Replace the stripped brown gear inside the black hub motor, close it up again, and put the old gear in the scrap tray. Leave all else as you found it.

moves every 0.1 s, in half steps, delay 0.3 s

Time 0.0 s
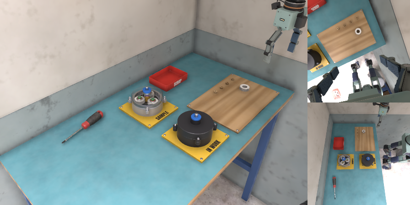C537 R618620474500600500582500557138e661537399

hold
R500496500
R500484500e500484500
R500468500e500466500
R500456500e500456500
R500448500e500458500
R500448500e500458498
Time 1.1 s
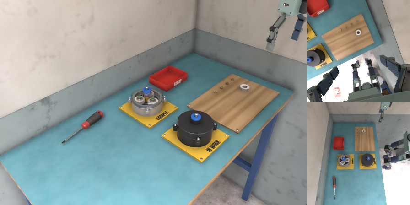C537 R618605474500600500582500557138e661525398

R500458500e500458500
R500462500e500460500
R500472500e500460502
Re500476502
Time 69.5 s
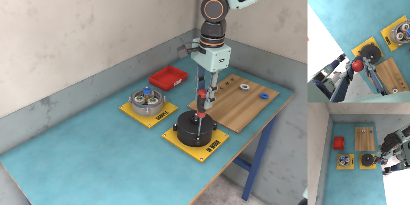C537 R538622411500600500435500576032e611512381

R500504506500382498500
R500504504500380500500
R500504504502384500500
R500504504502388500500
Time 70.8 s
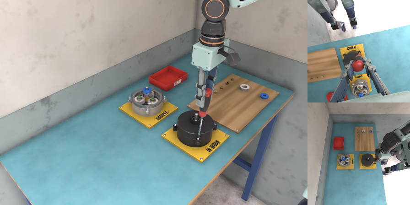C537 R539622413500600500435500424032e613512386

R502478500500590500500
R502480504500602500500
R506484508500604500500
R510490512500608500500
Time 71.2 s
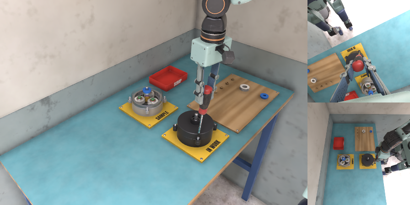C537 R539618413500600500410500456032e614512383

R514496514500606500500
R516500518498608500500
R516500518498606500500
R516500518500606500500
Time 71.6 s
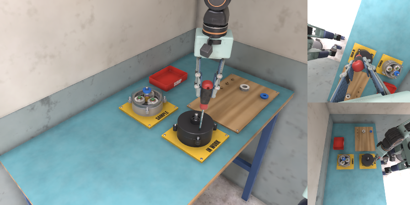C537 R540615414500600500406500533032e615511381

R516500518500606500500
R516500518500604500500
R518500520500608500500
R518498518500608500500
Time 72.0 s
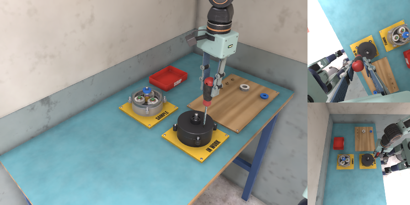C537 R544616418500600500457500590032e616511380

R516498516498608500500
R516500518498606500500
R516500520500606500500
R518500518500608500500
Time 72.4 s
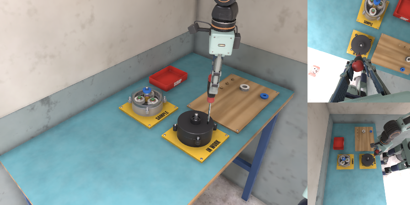C537 R548615422500600500536500593032e616510379

R516500516500606500500
R516500518500606500500
R516500518500608500500
R516500516500606500500
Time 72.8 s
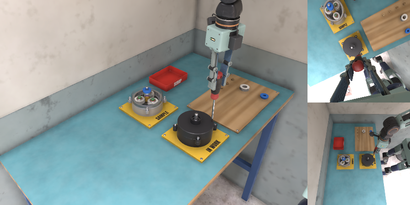C537 R551615426500600500592500540032e617510379

R514502516500606500500
R510506512500608500500
R506512508500604500500
R504516504500600500500
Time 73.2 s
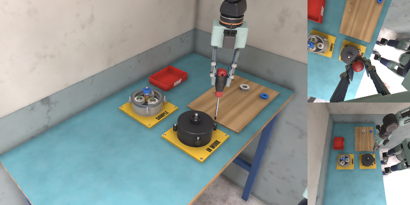C537 R555616430500600500592500461032e617510378

R500518500500592500500
R500514500500572500500
R500508500500548500500
R500502500500522502500
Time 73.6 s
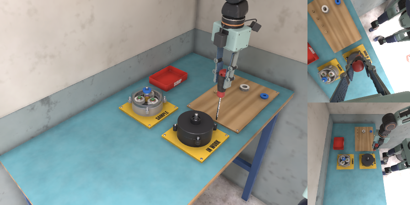C537 R556618432500600500540500408032e615510379

R500500500500506500500
hold
R500500500500500500500
hold
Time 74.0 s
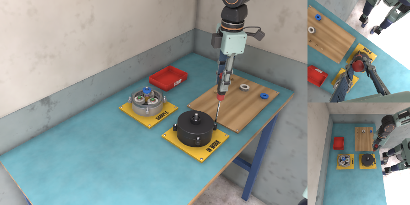C537 R556620431500600500510500401032e615511379

hold
hold
hold
R498500500
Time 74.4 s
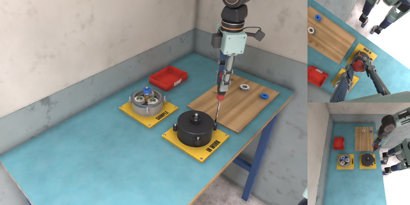C537 R556620431500600500510500401032e615510379

R498504500
R498508498
R500510498
R500512500
R500510500
R500508500500492500500
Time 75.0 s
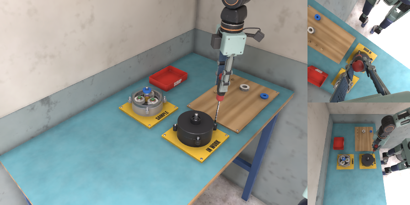C537 R556621431500600500510500401032e614511379

R498506500500452500500
R496506500500410500500
R496506498500390500500
R498506498500386502500
